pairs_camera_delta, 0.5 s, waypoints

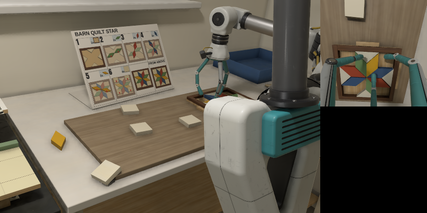R 201 -46 1263, -7 91 42, -15 -42 89, 69, tips 0 -41 200, 36 21 199, -35 21 199. Base. Camera 1316, 7 -91 -41

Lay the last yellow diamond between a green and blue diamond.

position x=-172 y=+24 z=-103 rotation rx=-1.7 ry=+21.8 rz=+10.1 grip=+1 thumb thumb_x=+0 thumb_y=+0 thumb_z=+0 index index_x=+0 index_y=+0 index_z=+0 middle middle_x=-1 middle_y=+0 middle_z=+0 | base forward=+0 left=+0 turn_left=+0.0
